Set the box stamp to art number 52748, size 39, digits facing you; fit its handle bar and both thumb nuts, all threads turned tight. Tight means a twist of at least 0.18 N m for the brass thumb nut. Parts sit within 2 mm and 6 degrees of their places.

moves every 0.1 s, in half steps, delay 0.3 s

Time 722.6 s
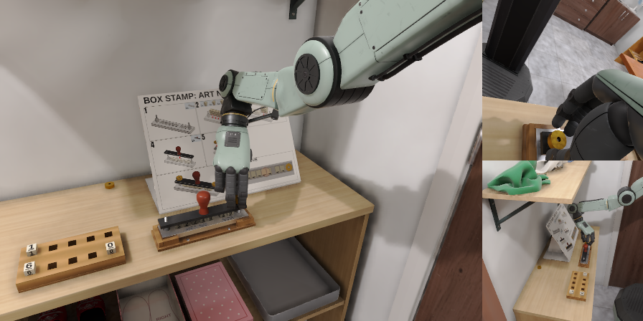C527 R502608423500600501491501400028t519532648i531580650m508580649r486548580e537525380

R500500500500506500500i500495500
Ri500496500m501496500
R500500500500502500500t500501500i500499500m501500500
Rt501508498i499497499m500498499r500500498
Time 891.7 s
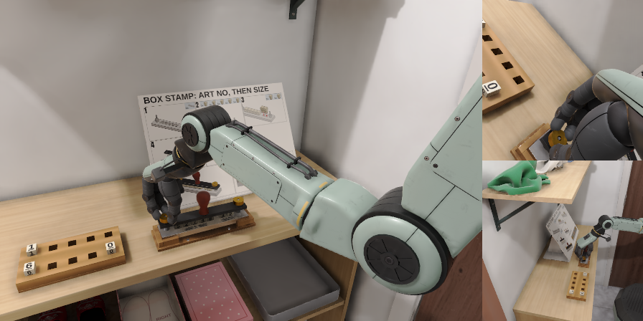C527 R463609405501600499430501571015t516539648i531573649m507572649r487549570e550561330

R501500503500516500500t509526491r500502499
R501500503500516500500
R502500501502514501500
R502500501502514501500t511525491m500490496
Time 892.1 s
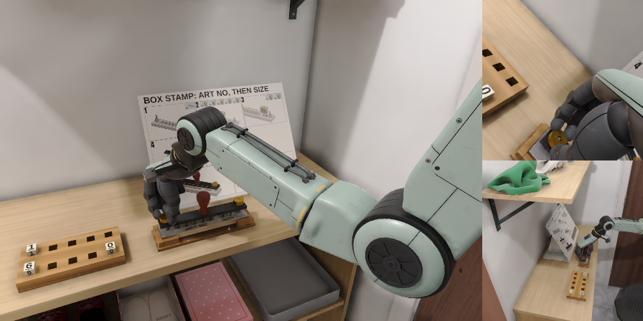C527 R463609405500600500437500578015t515539648i531573649m507572649r486550568e550561329

R502500501500516500500i497487496
R500500500500516500500
R500500500501514498500
R499500502501514498500t511524492
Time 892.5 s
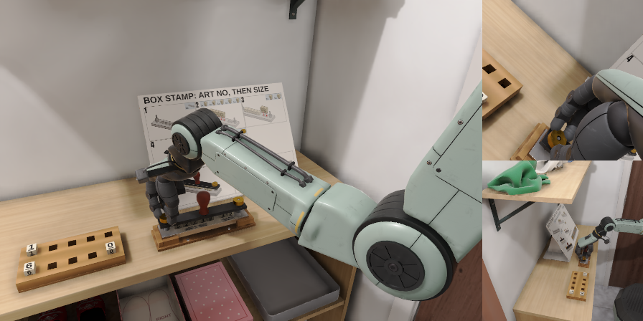C527 R463609405499600500447500585014t515539648i531574649m508571649r486552567e550561328

R497500501500514500500
R497500501500514500500t512523492m500494497
R497500501500514500500
R497500501498516499500t513522492
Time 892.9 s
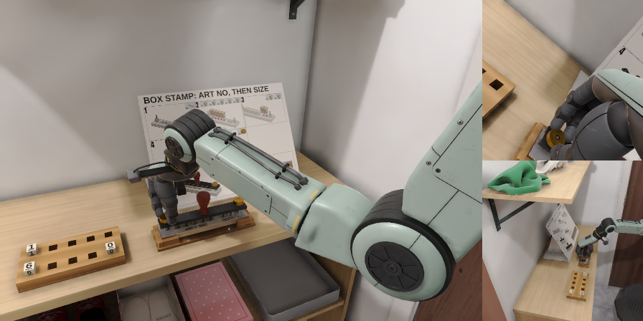C527 R463609405500600501456499590013t516539648i531574650m508569649r486552567e549561328

R497500501498516499500t513522493
R497500501500514500500
R500500500500514500500
R500500500500516500500
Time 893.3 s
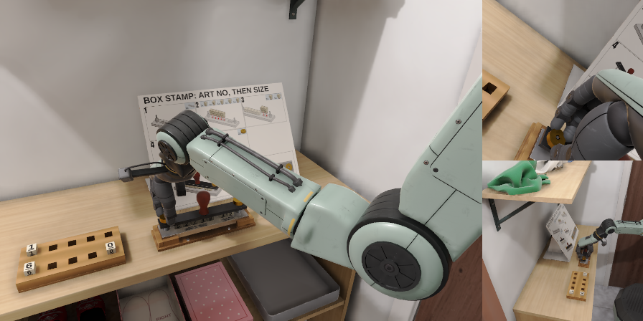C527 R463609405500600500465500594014t516539648i531574650m508570649r486552567e547561328

R500500500500516500500
R500500500500514500500
R500500500500514500500
Rt512524492i497486495m499493497
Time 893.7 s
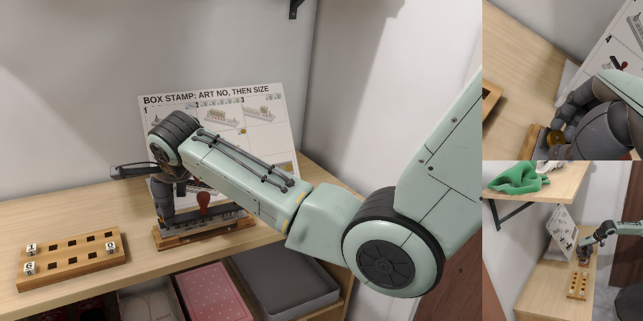C527 R463609405500600500476500597015t518538648i531574650m508571649r486552567e546560328

hold
hold
R496500502498496499500t506512497i499493498m500497499
R493498503497492498500t499500500i500499500m501500500
